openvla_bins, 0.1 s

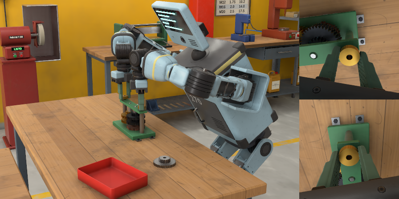R -115 -16 1929, 1 96 27, 83 -16 54, 30. L -36 29 1770, 1 96 27, 10 27 -96, 30. Base. Camera 643, 0 -96 -27

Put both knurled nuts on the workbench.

128 128 128 127 88 116 1 128 128 129 126 88 117 0 128 128 128
